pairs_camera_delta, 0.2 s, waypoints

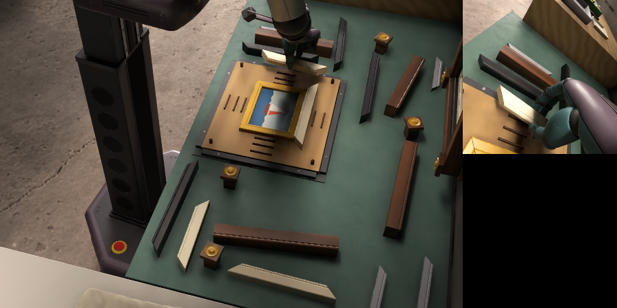R 149 -230 1497, 0 67 75, 35 -70 62, 19, tips 15 31 124, 24 64 125, 6 64 126, -10 42 56, -22 42 51. Base. Camera 1043, 0 -66 -75

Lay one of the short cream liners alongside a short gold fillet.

position x=-19 y=+28 z=-5 rotation rx=+0.0 ry=-3.7 rz=-3.4 grip=-15 thumb thumb_x=+2 thumb_y=+21 thumb_z=-7 index index_x=-1 index_y=-10 index_z=-3 middle middle_x=+0 middle_y=-11 middle_z=-4 ring ring_x=+0 ring_y=-1 ring_z=+1 little little_x=+1 little_y=-1 little_z=+1 | base forward=+0 left=+0 turn_left=+0.0
